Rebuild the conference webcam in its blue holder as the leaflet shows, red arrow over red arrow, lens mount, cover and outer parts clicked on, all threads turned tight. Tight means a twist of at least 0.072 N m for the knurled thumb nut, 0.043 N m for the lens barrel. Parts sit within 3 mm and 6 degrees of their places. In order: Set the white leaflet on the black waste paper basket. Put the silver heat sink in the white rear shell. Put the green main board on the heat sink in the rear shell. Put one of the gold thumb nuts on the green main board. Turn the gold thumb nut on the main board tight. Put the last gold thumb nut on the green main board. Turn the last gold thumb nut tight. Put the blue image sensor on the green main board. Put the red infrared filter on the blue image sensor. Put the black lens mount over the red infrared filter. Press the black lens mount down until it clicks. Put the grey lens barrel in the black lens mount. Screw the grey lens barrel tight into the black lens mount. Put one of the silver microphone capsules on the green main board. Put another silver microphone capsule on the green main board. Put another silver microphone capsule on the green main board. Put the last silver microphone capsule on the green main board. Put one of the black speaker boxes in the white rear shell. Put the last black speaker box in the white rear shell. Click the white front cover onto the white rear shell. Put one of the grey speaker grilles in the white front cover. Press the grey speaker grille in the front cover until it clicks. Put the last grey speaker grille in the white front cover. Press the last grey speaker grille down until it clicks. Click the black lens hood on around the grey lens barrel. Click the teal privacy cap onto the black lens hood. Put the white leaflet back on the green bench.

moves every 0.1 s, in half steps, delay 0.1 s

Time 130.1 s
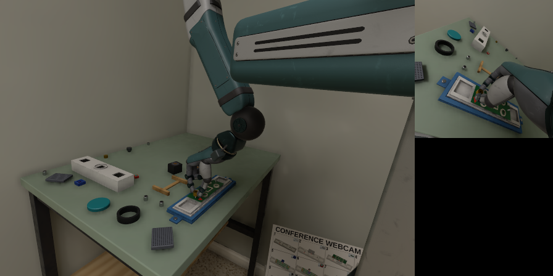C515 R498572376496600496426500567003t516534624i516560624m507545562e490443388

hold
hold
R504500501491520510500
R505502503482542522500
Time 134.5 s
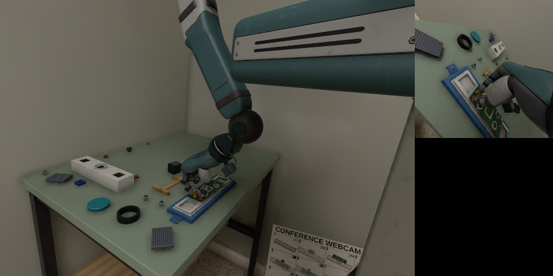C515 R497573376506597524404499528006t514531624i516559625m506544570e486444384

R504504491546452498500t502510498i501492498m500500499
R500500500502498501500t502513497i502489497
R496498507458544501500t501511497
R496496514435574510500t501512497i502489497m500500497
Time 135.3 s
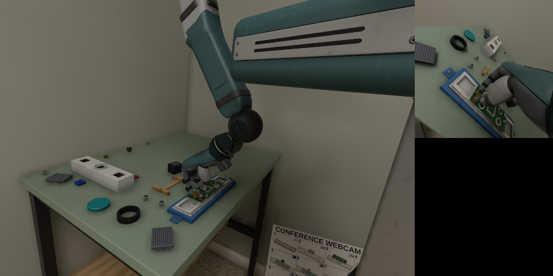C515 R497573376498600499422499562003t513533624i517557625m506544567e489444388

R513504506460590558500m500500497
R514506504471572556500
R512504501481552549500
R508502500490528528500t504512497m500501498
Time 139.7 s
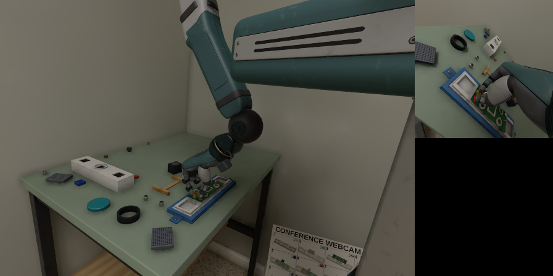C515 R497573376498600499422499562002t513534624i516558625m506544570e489444388

R513502506460590556500m500500497
R514504504471570554500
R512504501483550549500i501490497m500500497
R508502500492528531500
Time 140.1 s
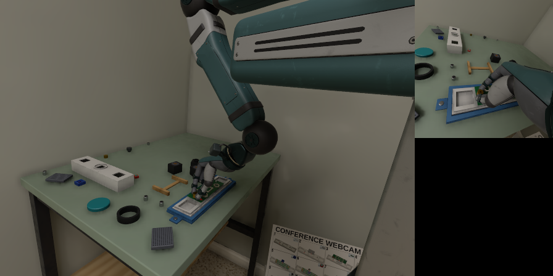C515 R498573376459590486467500594002t513534624i517558624m506544567e492455392

Rm500500497
hold
hold
R493498502509474473500t503510497i501490497m500501499
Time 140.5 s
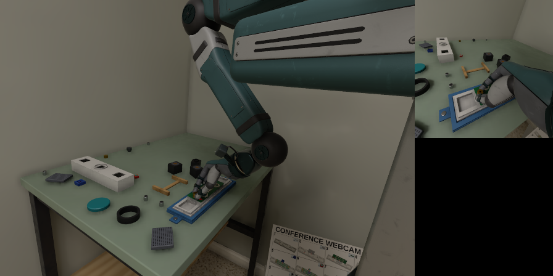C515 R498573376446583488479500598002t513534624i516558625m506544564e493463392

R487496501520446447500t501504499i500496499
R486496498532424440500t499500500i500501500m500500501
R486496496540410442500t499498500i500503500
R487498493546404450500t499498500i500503500
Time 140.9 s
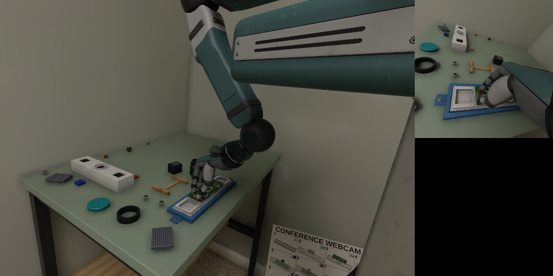C515 R497573376483598490440498580004t514532624i516559625m507544564e490445389

R493500488554402460500
R495500486562404471500
R500502485565410480500t501504500i500497500m500499510
R502504486561428489500t502505499i500496499m500499509
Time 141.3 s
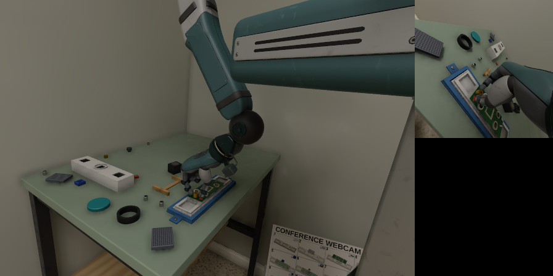C515 R497573376505595530402498520007t514531624i516562625m507544564e485447382

R503504490546452498500t502510498i501492498m500500505
R500502500501498502500t502513496i502490496m500500497
R496498507458544503500m500500497
R496496514436574508500t501512496i501490496m500500497
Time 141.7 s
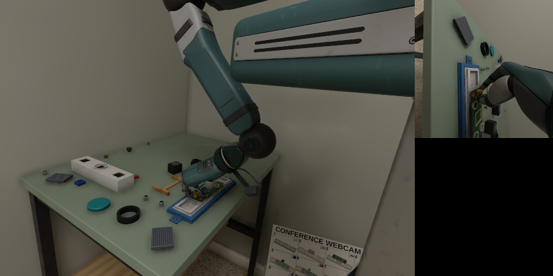C515 R497573375497587550400499495002t515534624i516559625m507543571e483453380

R498496514433590517500i501490497m500500497
R503498513437596529500m500500497
R507500512445598537500m500500497
R510502509452596547500
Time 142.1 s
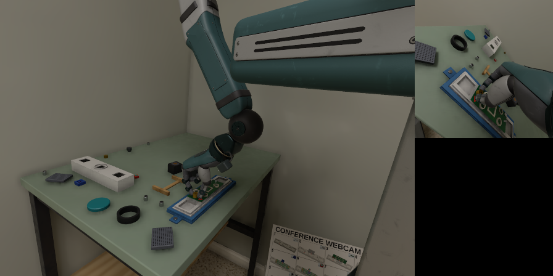C515 R497573376497600499422498563002t514534624i516558625m507543567e489444388

R513504506460590556500t502509498i501493498m500500498
R514504504471572556500t501503499i500498499m500500501
R510504501482546543500t500499500i500501500
R500502500501502502500t500497500i500503500
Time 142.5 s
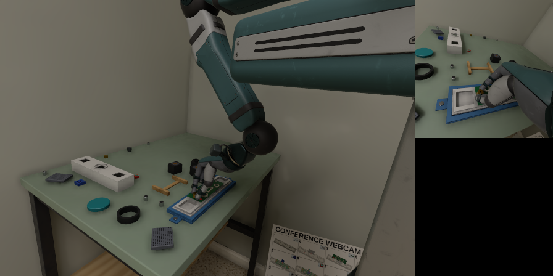C515 R498573376455588486471500596003t514533624i516559625m507543566e493459392

R491498502517458461500
R488494499532428442500
R489496495540412442500
R491498494548404451500
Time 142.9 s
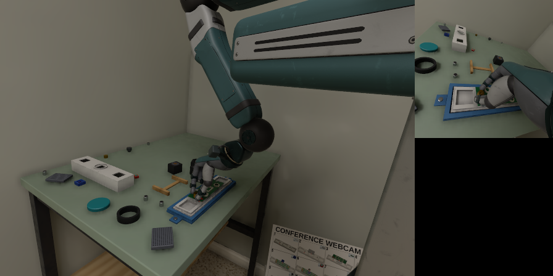C515 R497573376477597488447498585008t516529624i516561625m507543567e491449390

R494498490554402460500t493502499
R499500487562402471500
R501502488568408479500t486503501i500498501m499500508
R503504490563424490500t485500502
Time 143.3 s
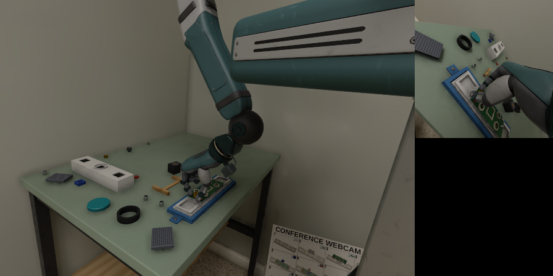C515 R497573375505597523404498529004t530534623i516561625m507543567e486445384

R503506495548450498500t487498502i500497500
R498502499504496501500t497501499
R494498507458542501500t500507498i501494498m500500498
R496496514438574508500t501509497i501491497m500500497
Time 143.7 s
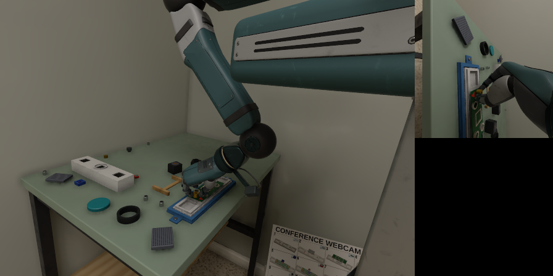C515 R497573375499589546400499501004t515532625i516559625m506543574e484449381

R500496515433588517500t501511497i501491497m500500497
R503498511439594527500t502509497i501493497m500500497
R508500510445596537500t502507498i501495498m500500497
R511502507452596549500t502509498i501494498m500500497
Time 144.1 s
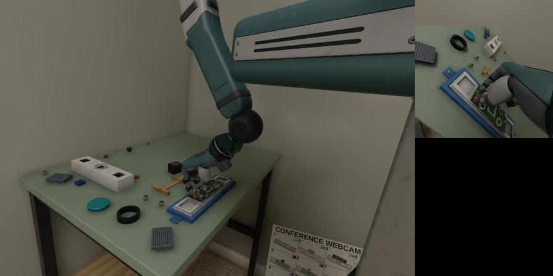C515 R497573376501600504416498555003t514533624i516558625m506544571e488443386

R513502506458590557500t502510497i501492497m500500497
R514504504471572554500t502511497i501490497m500500497
R512504501481550547500t503512496m500500497
R508502500492528529500i502489496m500500497
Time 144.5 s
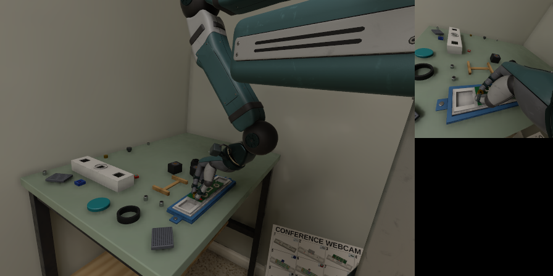C515 R498573376454588486471500596003t515533624i516558625m506544567e493460392

R504502501497510512500m500500497
hold
Rm500501498
R500498500503496495500t501509497i501492497
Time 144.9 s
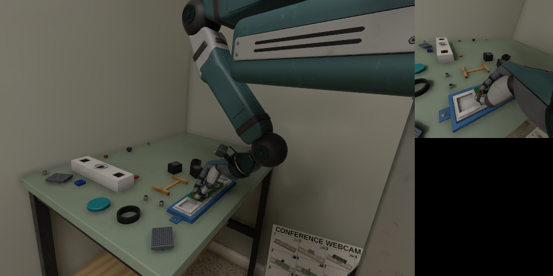C515 R498573376446583488479500598003t515533624i516558625m506544564e493463392

R494498500511474474500t500503499i500497499m500500501
R487496501520448449500t500499500i500501500m500499501
R486494498530426440500t500497500i500503500
R487496494538412442500
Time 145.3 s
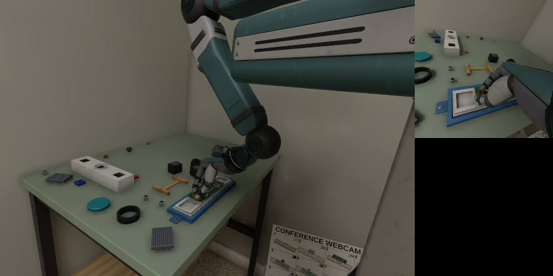C515 R497573376465593486460498592005t516532624i516558625m506544564e492454392

R490498491546406450500
R495498488554402460500t494500499
R499500487562402471500t490500500
R501502488567408481500t486502501i500498501m500500510
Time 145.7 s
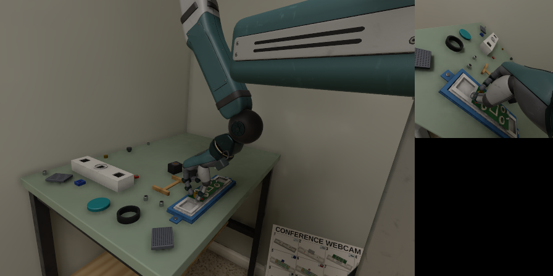C515 R497573376505598517407498537004t529533623i516561625m506544564e486444383

R504504491563424490500t485498502
R504506491546450498500t496498500i500501500
R499502498502498501500t500503499i500497498m500500502
R496498507458544501500t501509498i501493497m500500497
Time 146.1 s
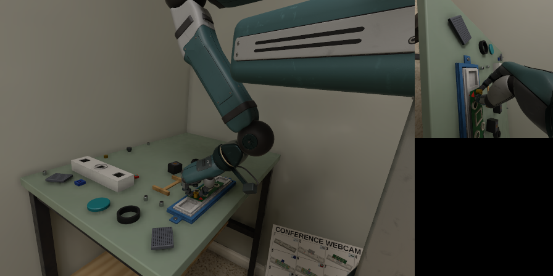C515 R497573375496585552400500492006t515531624i516560625m506544574e483453380

R496496514437574510500t502514496i502488496
R499496512433588517500m500500497
R503498511439594527500t502510497i501492498m500500497
R508500510447596538500t502508498i500493498m500500497
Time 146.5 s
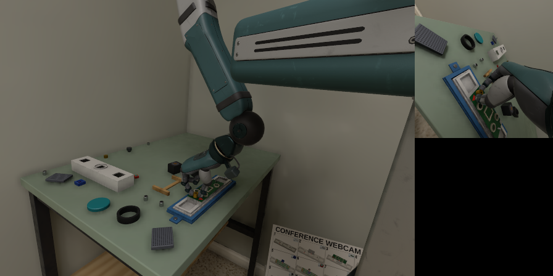C515 R497573376505599515408499539002t514533624i517557624m506544571e487443385

R511502507452596549500t503510498i501492498m500500497
R513502506458590557500t502508498i501493498
R514504504471572554500t501503499i501498499m500500501
R510504501484546543500t500499500i500501500
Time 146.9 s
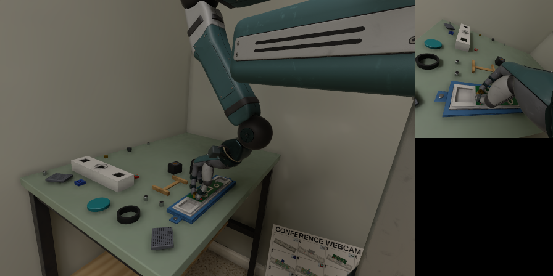C515 R497573376469594486456499590003t514533624i516558625m506544568e491451391

R500502500501502502500t500498500i500502500
R491498502517456461500t500498500
R488494499532426442500
R489496495540412442500
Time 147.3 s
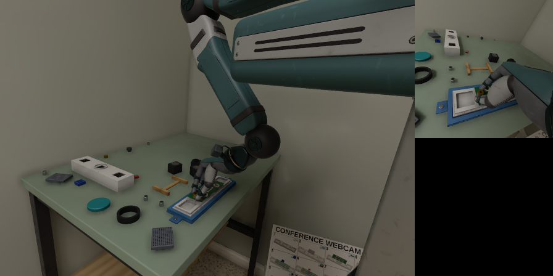C515 R497573376471595487454499589007t515530624i516560625m506544569e491449390

R491496494548406451500t497501499
R494498490554402460500t493502499
R497500487562402471500t490501499
R501502488568408479500t486502501i500499501m500500505
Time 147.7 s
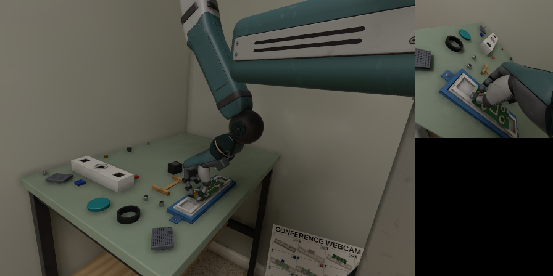C515 R497573375505598517407498537004t529533623i516560625m506544569e486445383

R504506491563424490500t485499502
R503506495548450498500t489498502m500500504
R498502499504496501500t499501500i500497499
R495498505458542501500t502507498i501492497m500500498
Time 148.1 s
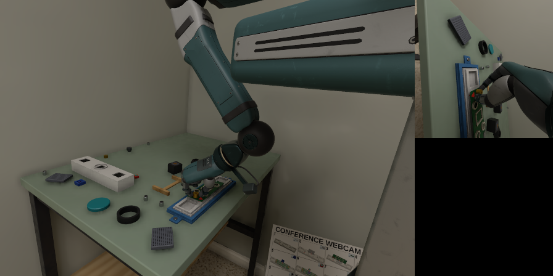C515 R497573375496585552400499493005t516532624i516560626m506544574e483454380

R497496512436572508500t503512496i501489496m500500497
R500498515433588517500m500500497
R503498513439594527500t504512496m500500497
R508500510445596537500t504509498i501492498m500500497
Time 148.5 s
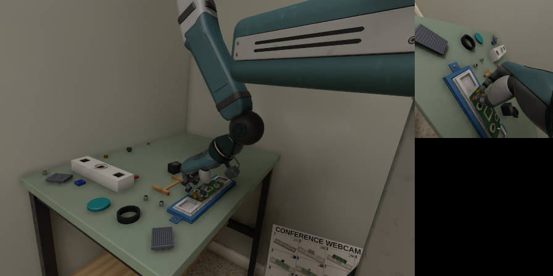C515 R497573376505599515408499539003t515533624i516558625m506544571e487443385

R511502507452594549500t503511497i501491497m500500497
R513502506460590558500t503512496i502489496m500500497
R514504504471572556500t503513496m500500497
R512504501481552549500m500500497
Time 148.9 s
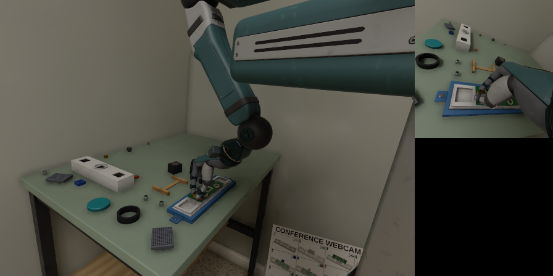C515 R497573376470594486456499590003t516533624i516558625m507544568e491451391

R508502500492528529500t503513496m500500497
Rt503511497i501491497m500500497
Rt502507498i500495499
R500500500500500500500t501505499i500496499
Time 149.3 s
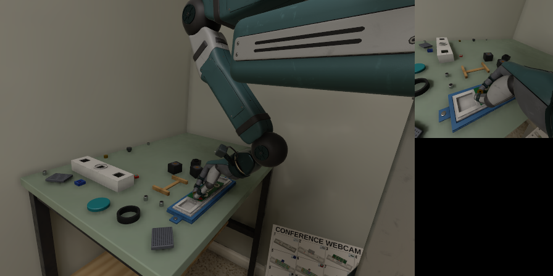C515 R498573376446583488479500598003t517533624i516558625m507544564e493463392

Rm500500501
R498500499502492492500t501504499i501497499m500500501
R492498500511468468500t500501500i500499500m500500501
R487496501522442448500t500499500i500501500m500500499
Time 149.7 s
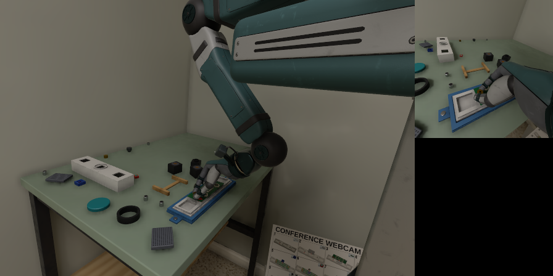C515 R498573376448585488477499597004t517533624i516558625m507544564e493462392

R486496498532422440500t500497500i499504500m500500499
R487496494540410444500t500497500
R490498491548406453500
R495500488555402463500t495499499
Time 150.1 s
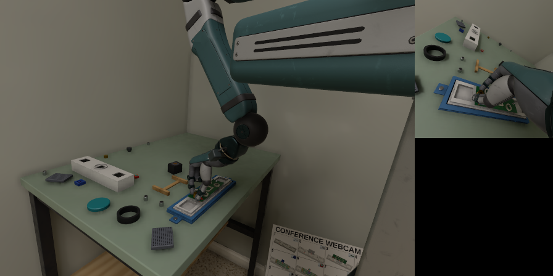C515 R497573376496600498424498565009t524529625i515562625m507544563e489443387

R500502485563404473500t491499500i500501500
R502504486567412483500t485503501i500496500m499499511
R504506491560430491500t484499502
R502506499540458498500t482497503
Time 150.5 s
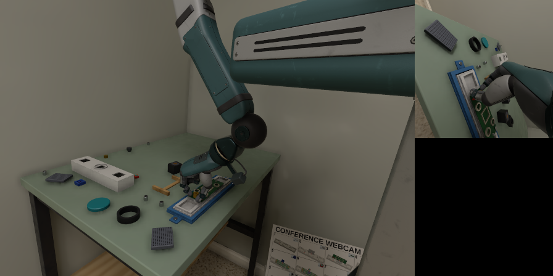C515 R497572375501590543400499503000t530539622i515561626m506543569e484451380

R499504504494506500500t492496501m500501503
R494500509453550504500t498504499i501494498m500500499
R496498514435578512500t503511496i502490496m500500497
R500498515435590520500t505515495i502489496
